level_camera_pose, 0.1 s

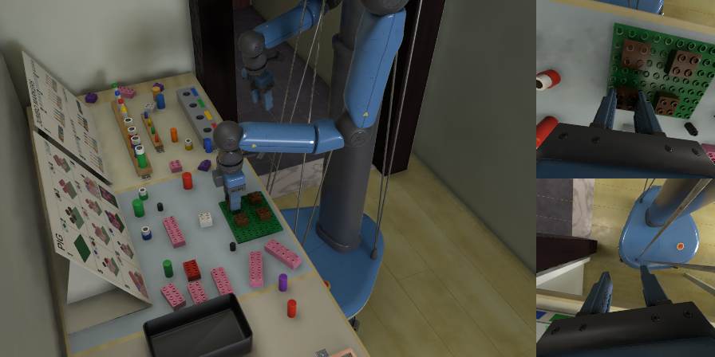R -16 968 1456, 14 98 13, 68 0 -73, 46. L -94 1027 1058, 1 100 0, 38 0 -93, 30. Base. Camera 1056, 0 67 75, 100 0 0
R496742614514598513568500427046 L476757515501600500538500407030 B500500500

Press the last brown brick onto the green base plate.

L477759515501600500538500407001
